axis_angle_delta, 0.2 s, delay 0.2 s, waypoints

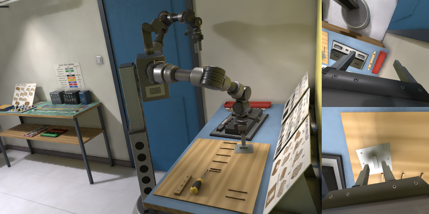R 485 -436 53, 0 0 -100, -32 -95 0, 36. L 430 290 509, 0 0 -100, 44 90 0, 110. Base. Camera 26 -1750 738, 2 95 -30, 99 -7 -15

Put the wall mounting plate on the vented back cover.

right position: 0.0 0.0 -1.6; rotation: 0.74 0.17 -0.66 0.4; gripper: 2.2
left position: 0.0 0.0 0.0
base: 0.0 0.0 0.0
